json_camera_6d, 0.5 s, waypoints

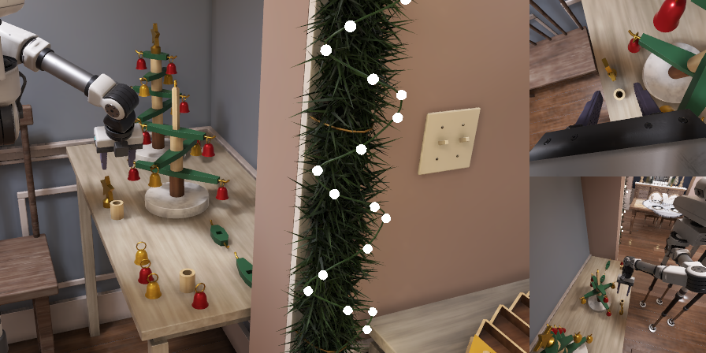R -376 -35 1614, -21 60 77, 93 -12 35, 56. Base. Camera 800, 4 -91 -41
{"arm": {"position": [-0.376, -0.035, 1.614], "rotation": [-0.298, -0.788, 0.538, 0.931, -0.115, 0.347], "gripper": 0.056}, "base": [0.000, 0.000, 0.000]}

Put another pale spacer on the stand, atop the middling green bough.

{"arm": {"position": [-0.389, 0.084, 1.661], "rotation": [-0.264, -0.802, 0.535, 0.945, -0.104, 0.310], "gripper": 0.056}, "base": [0.000, 0.000, 0.000]}
